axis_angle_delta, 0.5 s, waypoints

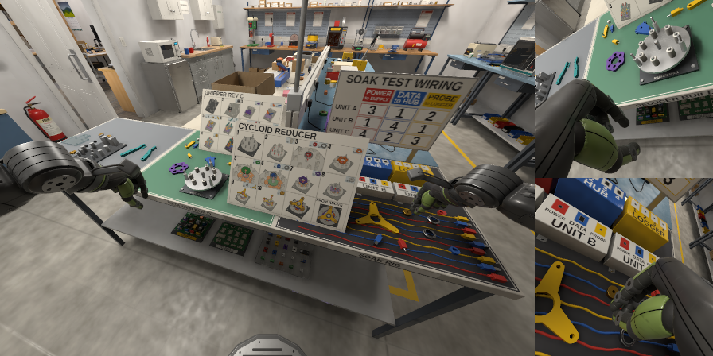R 446 -455 967, 0 -1 -100, 86 -50 0, 0, tips 15 42 124, 24 51 125, 6 52 125, -10 40 63, -21 39 57. L 432 344 1031, 1 0 -100, -99 -13 -1, 12, tips 15 -28 125, 15 -66 126, 6 -44 74, -10 -40 66, -21 -39 59. Base. Head 0 41. Camera 105 0 1398, 75 0 -66, 0 -100 0

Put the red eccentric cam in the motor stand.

right position: 3.4 -16.7 -3.6; rotation: -0.01 0.02 -1.00 17.0; gripper: 3.5; thumb: 0.0 -2.0 0.0; index: -0.1 2.1 0.1; middle: 0.0 2.0 0.1; ring: 0.0 0.0 0.2; little: 0.0 0.0 0.3
left position: 0.0 0.0 0.0; gripper: 1.1; thumb: 0.0 0.0 0.0; index: 0.0 0.0 0.0; middle: 0.0 0.0 -0.1; ring: 0.0 0.0 0.0; little: 0.0 0.0 0.0
base: 0.0 0.0 0.0
head: 0.1 -0.1
